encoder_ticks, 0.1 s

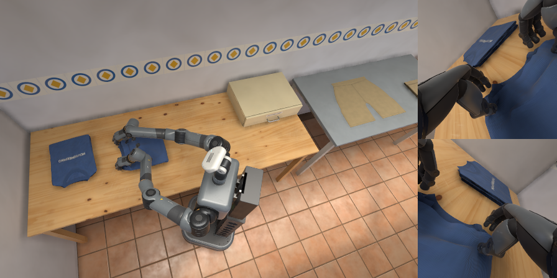R joints 55 26 -27 41 57 -49 -20, 782 -245 845, 5 3 -100, 90 42 6, 41, tips 17 18 123, 26 75 125, 6 75 124, -15 75 121. L joints 81 6 -98 54 50 -67 104, 687 -89 851, 6 2 -100, -94 -35 -6, 40, tips 17 -19 124, 26 -75 125, 6 -75 124, -15 -75 121. Torso joints 658. Base. Camera 90 415 2379, 5 -49 -87, -97 -24 8
2671,2343,1737,2514,2691,1486,1825,41,17,18,123,26,75,125,6,75,124,-15,75,121,2971,2114,927,2666,2612,1289,3233,40,17,-19,124,26,-75,125,6,-75,124,-15,-75,121,658,0,0,2048

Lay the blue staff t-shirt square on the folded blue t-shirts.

2675,2336,1735,2497,2694,1496,1816,41,17,18,124,26,75,125,6,75,124,-15,75,121,2961,2099,923,2643,2608,1292,3239,40,17,-19,123,26,-75,125,6,-75,124,-15,-76,121,659,0,0,2048
